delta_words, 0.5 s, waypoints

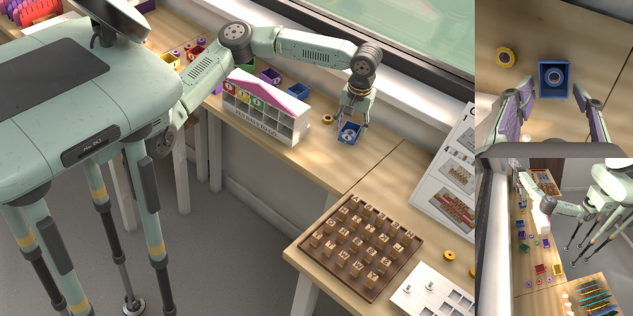R 355 909 1032, 4 100 7, 87 0 -49, 62. Base. Camera 1862, 1 71 70, 100 -2 0

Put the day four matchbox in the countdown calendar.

R left 5 down 17 near 8 tipaway 2 tipright 2 B500500500
